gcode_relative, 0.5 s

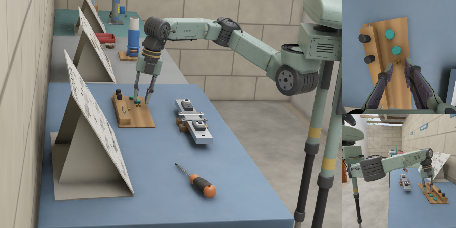R 755 22 45, 17 1 -99, -98 -14 -17, 27. Base. Camera 572 1896 681, 4 -94 -35, -100 -6 7

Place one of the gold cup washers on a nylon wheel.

G91 G1 X9.2 Y-0.7 Z-10.9 A-0.5 B8.5 C0.0 S27.5
